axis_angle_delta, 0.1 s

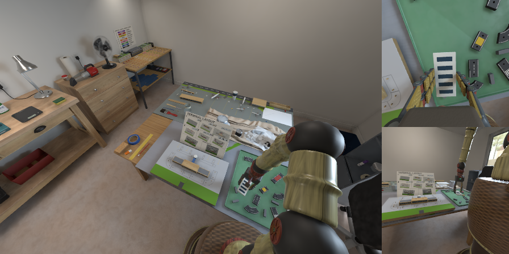R 436 -132 104, 1 -1 -100, -54 -84 0, 57. Base. Camera 55 198 1052, 67 8 -73, 12 -99 0

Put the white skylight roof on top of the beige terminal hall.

position: 1.3 4.3 1.3; rotation: 0.05 0.07 -1.00 9.1; gripper: 4.8
base: 0.0 0.0 0.0
